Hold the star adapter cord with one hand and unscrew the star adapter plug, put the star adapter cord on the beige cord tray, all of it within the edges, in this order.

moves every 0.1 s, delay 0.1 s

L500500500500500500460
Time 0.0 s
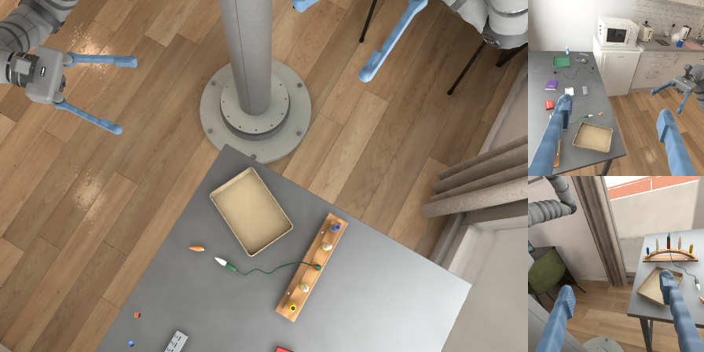C578 R430684325594532486482508402124e358720395 L520628321429541443437499578124e613670356

R505502495500501500500 L502507495500501500460
R513506488500503501500 L504517486501502499460
R524512478500505502500 L507530474501503498500
R534517469500506503500 L510542464502505497500
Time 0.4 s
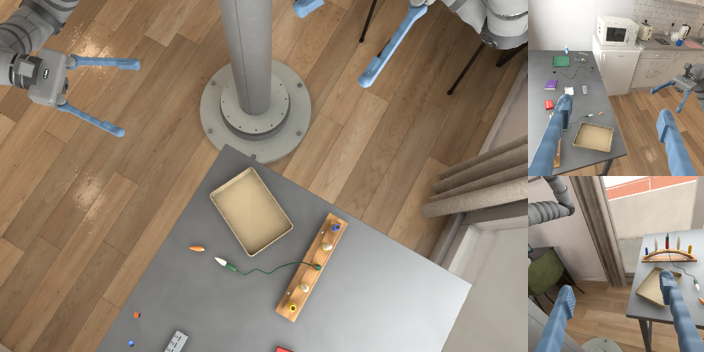C578 R433686322593533484480508402124e359721393 L521632317428542445439499579124e614674358

R540520463500508503500 L512551458502506496500
R544521459500509504500e521510471 L513555455502506496500e500537517
R545522458500509504500e525511469 L513557454501506496500e498534515
R546521458500509504500e527511468 L513557453501506496460e496529512
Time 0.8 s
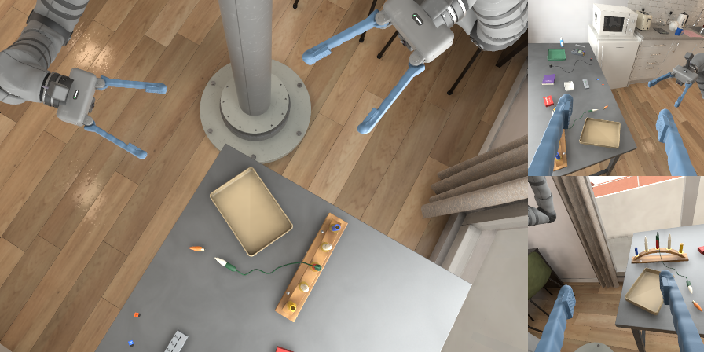C578 R446692311590537476472507404124e365723385 L524648304426546451445500583103e614686363

R545522458500509504500e528510469 L514558453502506496460e495524509
R545522458500510504500e530510470 L514558453502506496460
R545522458499510504500e532509471 L514557453502506496460
R546522458499510504500e534509471 L514558453502506496460
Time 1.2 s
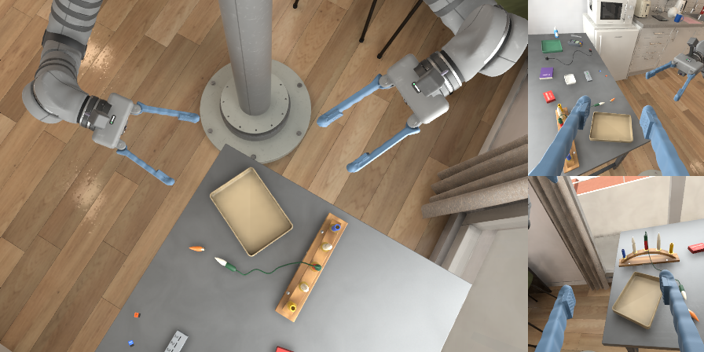C578 R462700296585541467462506408124e374726375 L529668288424550458452500588044e612693365

R545522458500510504500e536508471 L514557453502506495485
R545522458500509504500e538507472 L514557453501506495500
R545522458500509504500 L514557453501506495500
R545522458500509504500 L514557453501506496500
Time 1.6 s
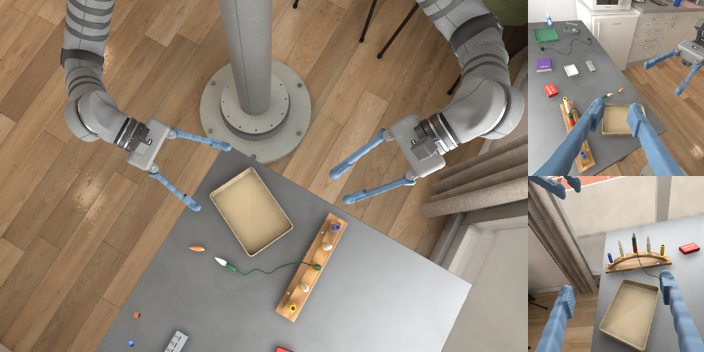C578 R474706285581544461454505411124e385728366 L533684275424554464458501591034e609695362

R546522458499510504500 L513557453502506496500
R545522458500510504500 L513557453502505496500
R545522459500510504500 L513556453502505495500
R545522459500510504500e542496476 L514556453501505495500
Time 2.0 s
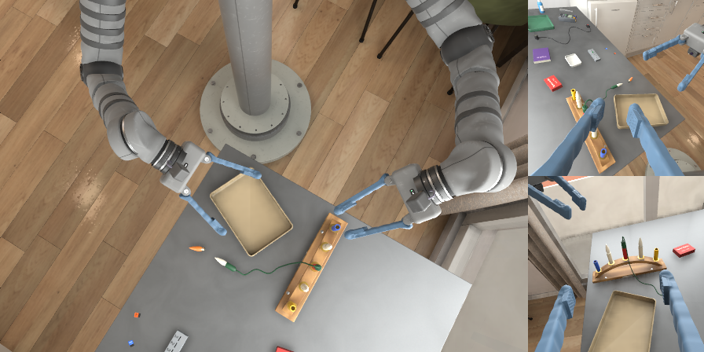C578 R488713272575547453446503416124e398729358 L537702260423557471464500593034e603695355

R542520462500509504500e532491476 L513552456501505495500
R536518467499508504500e523488477 L511545462501505496500
R526513475e514489482 L508532472
Re507493490
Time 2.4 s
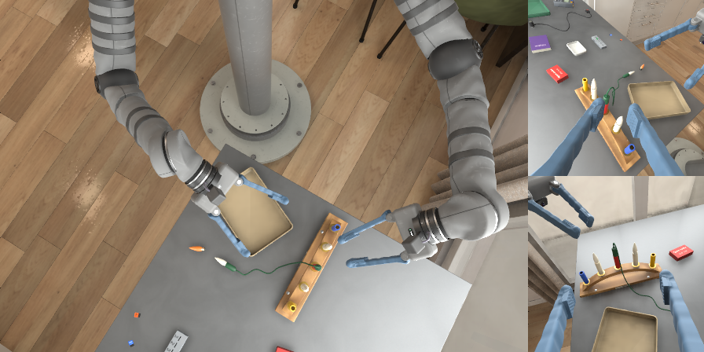C578 R500719261569550447439500421124e407726351 L540717248424560477470500595034e594691345

L502508493
R502501498500501500500 L501502497
hold
hold
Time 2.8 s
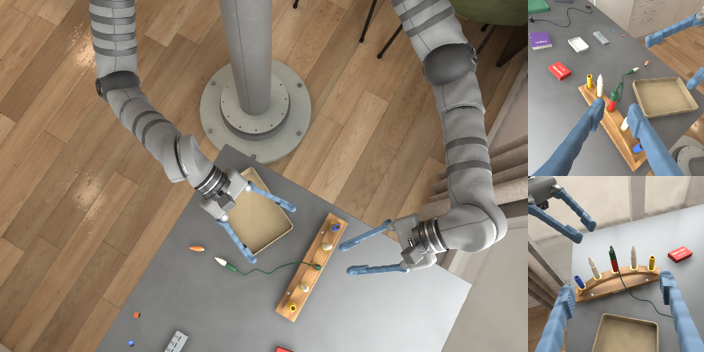C578 R502719259568550446438500422124e408725349 L541719246425561476470500595034e592690344

R501503499500500500460
R506516493501500501460
R511532487503500503460
R516545482504500504500
R518551480504500505460e516494491
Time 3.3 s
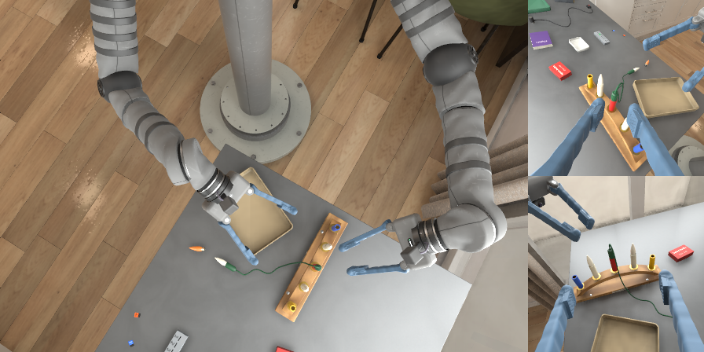C578 R504725257567552447438500421103e411725349 L541719246425561476470500595034e592690344

R519552479504501505460e518493489
R519551479503501505460e522493489
R518547480503501505460e526494491
R518541481502500504461
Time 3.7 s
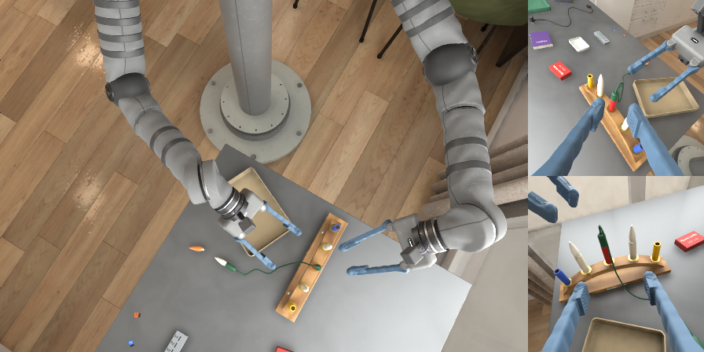C578 R510741250564557449438500422060e417723346 L541719246425561476470500595034e592690344

R518533483
R518526484
R516519487
R514515490
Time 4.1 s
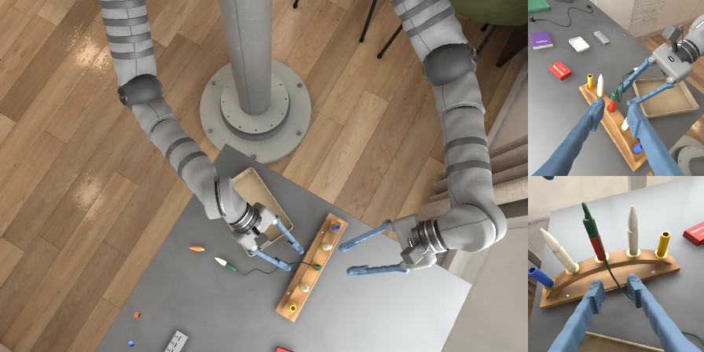C578 R516751245563560451438500421034e426721343 L541719246425561476470500595034e592690344

R508509493
hold
hold
hold
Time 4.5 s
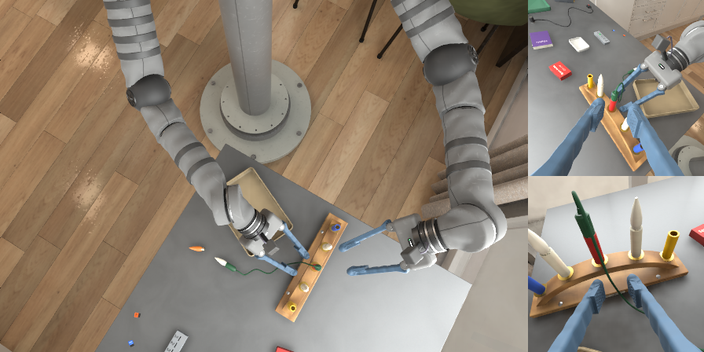C578 R518754243563560450438500421034e428720343 L541719246425561476470500595034e592690344

R501500500
hold
hold
hold
R500500500500500500466
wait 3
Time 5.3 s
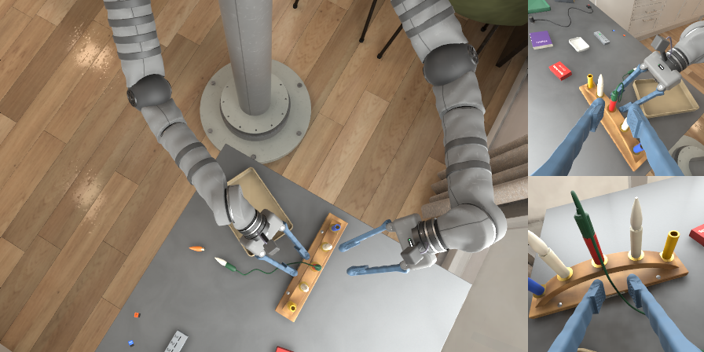C578 R518754243563560450438500422029e429720343 L541719246425561476470500595034e592690344

hold
hold
R499495500500499500500
R496487499500497500500
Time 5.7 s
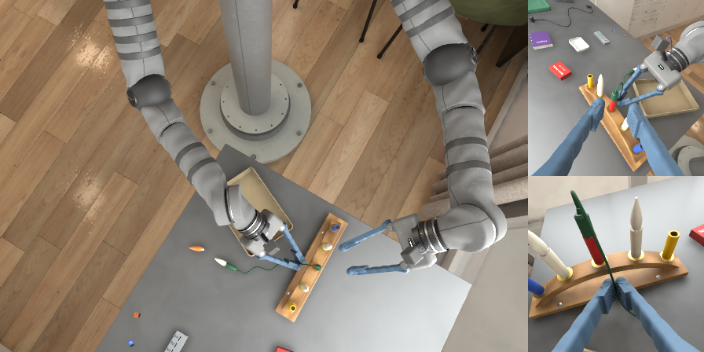C578 R518754243563560450438500421001e429720343 L541719246425561476470500595034e592690344

R493473498500494500500
R490460497501491500500
R488451497501488501500
R487445497501486501500e483469476
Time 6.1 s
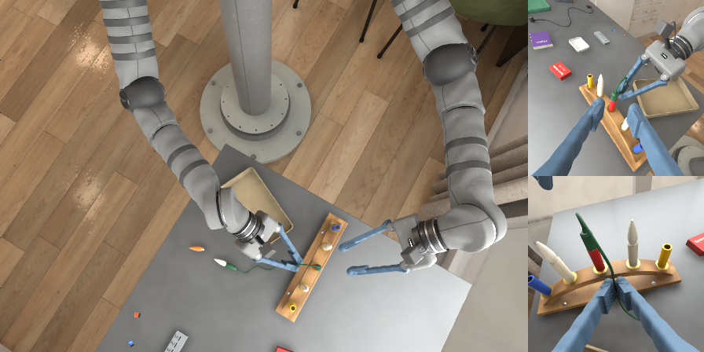C578 R516744242566560455444500417001e424715338 L541719246425561476470500595034e592690344

R488442496500485501500 L494505498
R491441494500484500500 L483515495500499500500
R494441491501483500500 L474524492
R497442490501483500500 L470528490500498500500
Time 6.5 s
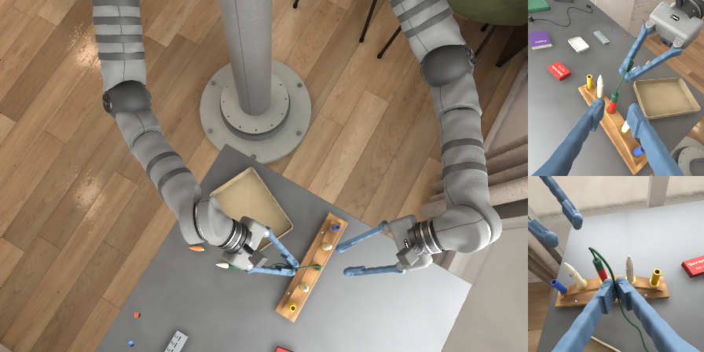C578 R513726240572561467459499409001e421703330 L537722245425561476470500595034e590692343

R498445490501484500500 L471526490
R499451492500486500500 L474523491
R499460493500489500500 L477519493
R499470495500491501500 L482515494
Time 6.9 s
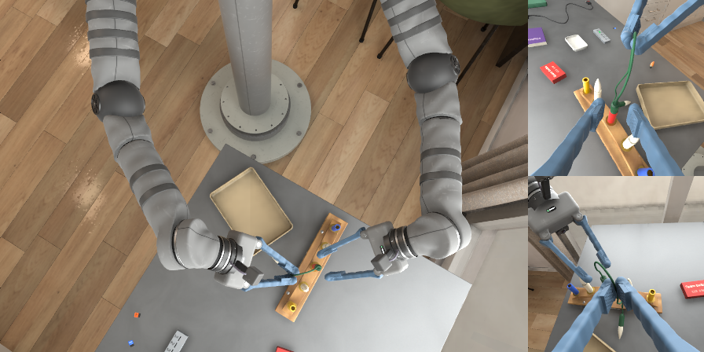C578 R512710237576561479473500404001e423688323 L529729242425561475469500595034e584695341

R500480496 L487510496
R500488498
R500495499500498500500 L497503499
hold
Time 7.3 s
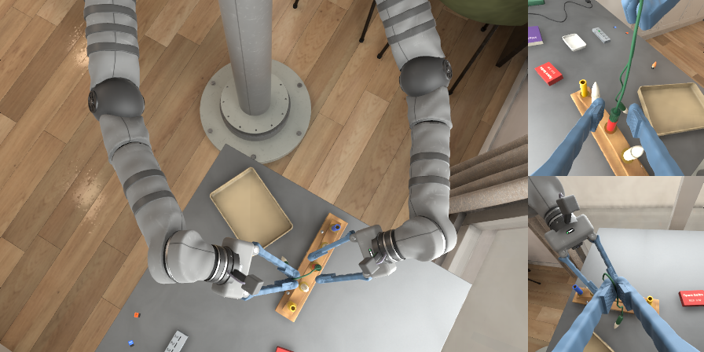C578 R512705236577562483478500402001e425682321 L526732241425561475468500595034e581696340

hold
hold
hold
hold
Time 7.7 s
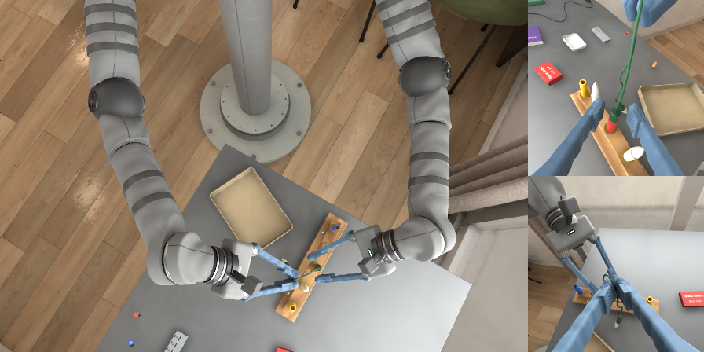C578 R512705236577562483479500402001e426681321 L525732241425561475468500595034e581696340

R500500500 L500500500500500500466
hold
hold
hold
hold
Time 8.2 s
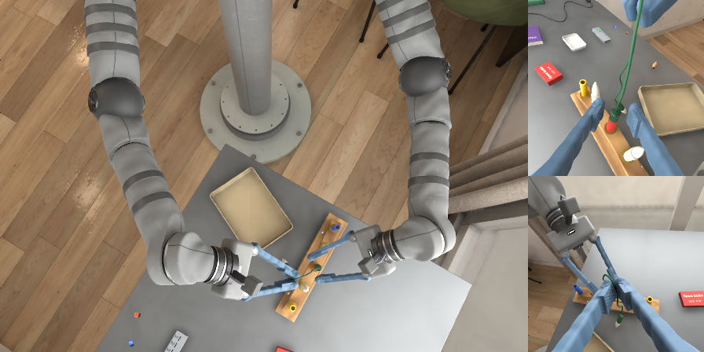C578 R512705236577562483479500402001e426681321 L525732241425561475468500595023e581696340

hold
hold
hold
L500500501500497500500
L500500500501490500500e507517513
